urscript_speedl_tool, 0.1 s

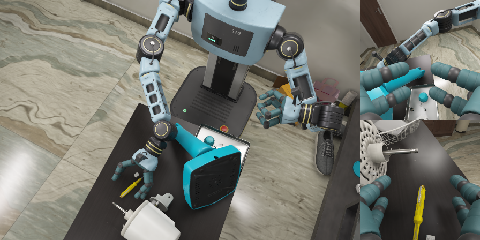R -115 1110 339, -54 45 -71, -80 -1 60, 80, tips 19 -47 130, 19 49 130, -19 58 132, -19 -58 132. L 281 901 538, -93 22 30, 35 28 89, 23, tips 19 20 109, 19 -20 109, -19 -20 109, -19 20 109. Camera 1157, 4 88 47, 100 -5 0

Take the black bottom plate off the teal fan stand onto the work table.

speedl(in_tool([0.038, 0.029, -0.210, 0.08, -0.06, -0.22]), a=5) # right
rq_move(66) # right
set_thumb([0.000, 0.000, 0.000]) # right
set_index([0.000, 0.000, 0.000]) # right
set_middle([0.000, 0.000, 0.000]) # right
set_ring([0.000, 0.012, -0.003]) # right
speedl(in_tool([-0.002, -0.017, -0.096, 0.00, 0.00, 0.00]), a=5) # left
rq_move(202) # left
set_thumb([0.000, 0.000, 0.000]) # left
set_index([0.000, 0.000, 0.000]) # left
set_middle([0.000, 0.000, 0.000]) # left
set_ring([0.000, 0.000, 0.000]) # left
